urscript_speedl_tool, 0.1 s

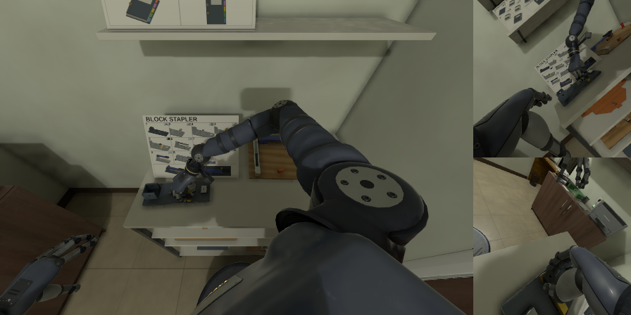R -209 622 317, 1 100 0, -86 1 -51, 21, tips 13 29 125, 24 66 125, 6 64 125, -10 41 61, -21 40 55. L -414 511 60, 7 91 42, -15 42 -89, 96, tips 15 12 123, 21 -106 124, 4 -106 125, -13 -107 122, -28 -104 102. Base. Head -41 49. Camera 1468, 0 76 65, 100 0 0

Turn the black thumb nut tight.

speedl(in_tool([-0.001, 0.001, 0.005, -0.08, -0.03, 0.05]), a=5) # right
rq_move(201) # right
set_thumb([-0.001, -0.010, -0.009]) # right
set_index([0.000, 0.000, 0.000]) # right
set_middle([0.011, 0.012, 0.001]) # right
set_ring([0.000, 0.001, 0.017]) # right
set_little([-0.005, 0.001, 0.016]) # right
speedl(in_tool([0.000, 0.000, 0.000, 0.00, 0.00, 0.00]), a=5) # left
rq_move(0) # left
set_thumb([0.000, 0.000, 0.000]) # left
set_index([0.000, 0.000, 0.000]) # left
set_middle([0.000, 0.000, 0.000]) # left
set_ring([0.000, 0.000, 0.000]) # left
set_little([0.000, 0.000, 0.000]) # left
set_base([0.000, 0.000, 0.00])
set_head([0.00, 0.00])
